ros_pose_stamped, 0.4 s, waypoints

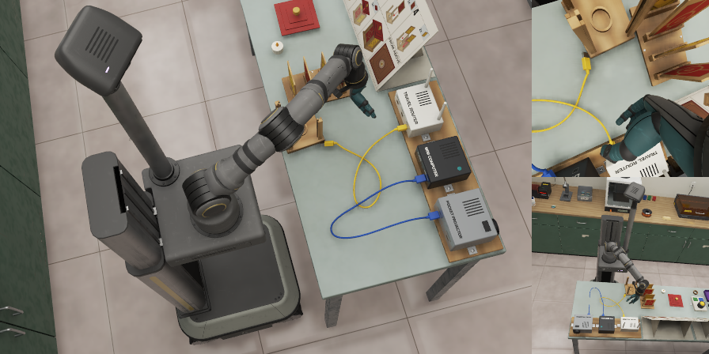R 553 167 113, 36 -76 -54, -8 55 -83, 26, tips 13 10 104, 13 60 105, 5 36 62. Base. Camera 193 -569 1705, 1 37 -93, 97 -24 -8
pose: {position: {x: 0.5529, y: 0.1666, z: 0.1127}, orientation: {x: -0.123, y: 0.870, z: -0.456, w: 0.143}}
gripper: {position: 0.0257}
thumb: {thumb_x: 0.0126, thumb_y: 0.0097, thumb_z: 0.1042}
index: {index_x: 0.0127, index_y: 0.0596, index_z: 0.1053}
middle: {middle_x: 0.0053, middle_y: 0.0363, middle_z: 0.0623}
base: {forward: 0.0000, left: 0.0000, turn_left: 0.000}

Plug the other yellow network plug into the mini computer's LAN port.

pose: {position: {x: 0.5197, y: 0.1574, z: 0.1042}, orientation: {x: 0.017, y: 0.928, z: -0.372, w: -0.019}}
gripper: {position: 0.0099}
thumb: {thumb_x: 0.0132, thumb_y: 0.0244, thumb_z: 0.1030}
index: {index_x: 0.0137, index_y: 0.0471, index_z: 0.1024}
middle: {middle_x: 0.0053, middle_y: 0.0364, middle_z: 0.0613}
